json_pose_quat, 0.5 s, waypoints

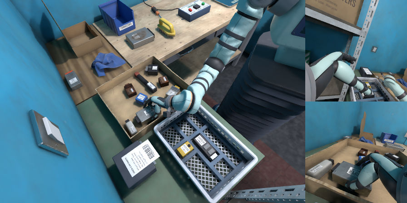R 502 -452 939, 50 -33 -80, -45 -89 9, 33, tips 12 8 105, 13 71 106, 5 37 58. L 489 73 1205, -17 -92 -37, -95 25 -18, 81, tips 13 10 103, 18 -89 104, 3 -89 105. Base. Camera 740 -234 1525, -42 -33 -84, -52 85 -7
{"right": {"position": [0.502, -0.452, 0.939], "rotation": [0.114, 0.927, -0.204, 0.292], "gripper": 0.033, "thumb": [0.012, 0.008, 0.105], "index": [0.013, 0.071, 0.106], "middle": [0.005, 0.037, 0.058]}, "left": {"position": [0.489, 0.073, 1.205], "rotation": [0.395, 0.465, -0.684, 0.401], "gripper": 0.081, "thumb": [0.013, 0.010, 0.103], "index": [0.018, -0.089, 0.104], "middle": [0.003, -0.089, 0.105]}, "base": [0.000, 0.000, 0.000]}

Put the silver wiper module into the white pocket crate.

{"right": {"position": [0.509, -0.432, 1.014], "rotation": [0.093, 0.939, -0.140, 0.299], "gripper": 0.019, "thumb": [0.014, 0.030, 0.101], "index": [0.015, 0.049, 0.102], "middle": [0.005, 0.037, 0.054]}, "left": {"position": [0.489, 0.074, 1.205]}}
